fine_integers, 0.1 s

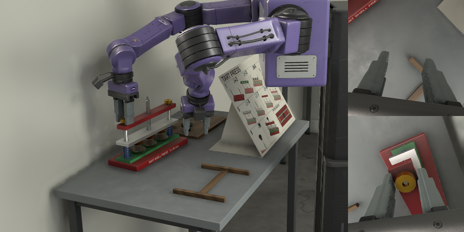R 558 14 161, 1 0 -100, 76 -65 1, 35. L 332 39 134, 9 -41 -91, -98 -22 0, 50. Base. Camera 234 1738 723, 9 -95 -30, -100 -8 -4
55761,1351,16137,28496,13074,123,3499,33194,3933,13412,22066,-17692,4903,4987,0,0,0

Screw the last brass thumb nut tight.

55769,1355,16177,23452,20853,136,3499,33192,3930,13414,22067,-17693,4902,4987,-5,0,-1
